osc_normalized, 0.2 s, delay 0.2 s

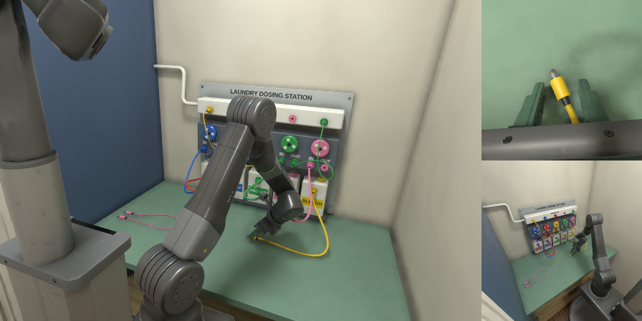R 524 -72 31, 19 58 -79, 95 -32 0, 38. Base. Camera -345 -300 663, 89 31 -35, 34 -94 4

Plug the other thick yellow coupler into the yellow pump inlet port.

[-0.001, 0.003, -0.012, 0.000, 0.000, 0.000, 0.99, 0.000, 0.000, 0.000]
